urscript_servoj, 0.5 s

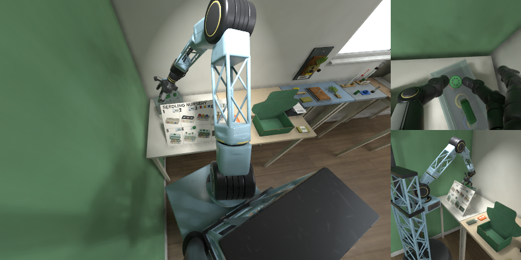R joints 25 40 24 101 33 35 -9, 797 56 166, 24 52 -82, 91 -42 0, 26, tips 0 -26 176, 30 95 176, 0 23 177, -30 95 176. Torso joints 503. Base. Camera 4 171 843, 51 -26 -82, -46 -89 0
servoj([0.4378, 0.6995, 0.4167, 1.7652, 0.5787, 0.6070, -0.1647])
rq_move(211)
set_thumb([0.000, -0.026, 0.176])
set_index([0.030, 0.095, 0.176])
set_middle([0.000, 0.023, 0.177])
set_ring([-0.030, 0.095, 0.176])
set_torso([0.503])
set_base([0.000, 0.000, 0.0000])

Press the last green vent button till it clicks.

servoj([0.4345, 0.6847, 0.4118, 1.7558, 0.5735, 0.6276, -0.1492])
rq_move(187)
set_thumb([0.000, -0.033, 0.176])
set_index([0.030, 0.116, 0.164])
set_middle([0.000, 0.030, 0.177])
set_ring([-0.030, 0.115, 0.164])
